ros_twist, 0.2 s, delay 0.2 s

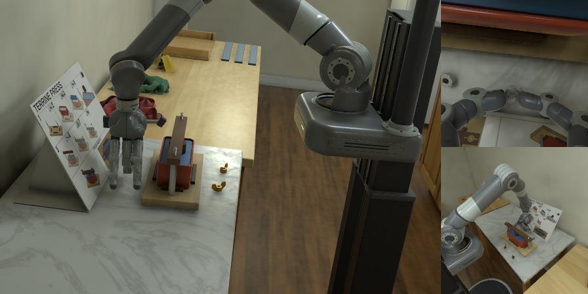R 608 0 884, -7 0 -100, -1 100 0, 14, tips 0 -23 158, 30 116 164, 0 15 160, -30 116 164. Base. Camera 500 1676 1654, -7 -92 -38, -99 4 11

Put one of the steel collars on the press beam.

twist: {linear: {x: -0.082, y: 0.110, z: 0.216}, angular: {x: -0.01, y: 0.01, z: 0.36}}
gripper: {position: 0.000}
thumb: {thumb_x: 0.000, thumb_y: 0.000, thumb_z: 0.000}
index: {index_x: 0.000, index_y: -0.008, index_z: 0.003}
middle: {middle_x: 0.000, middle_y: 0.000, middle_z: 0.000}
ring: {ring_x: 0.000, ring_y: -0.023, ring_z: 0.015}
cmd_vel: {linear: {x: 0.000, y: 0.000}, angular: {z: 0.00}}
